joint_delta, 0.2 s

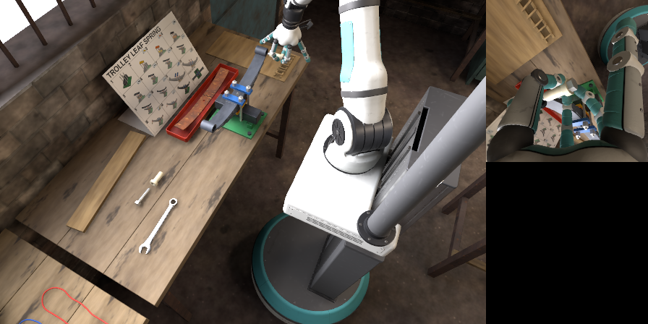R joints 51 34 101 7 42 -148, 430 -422 1042, 11 0 -99, -4 100 0, 22, tips 0 -19 146, 100 -32 140, 12 15 146, -11 15 146, -100 -33 140. Torso joints 811. Base. Camera 94 580 1923, 24 -47 -85, -89 -45 0

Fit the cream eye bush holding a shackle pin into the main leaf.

R496503495506500499485t500515491i500500500m495489494r506490494l500500500 B500500500
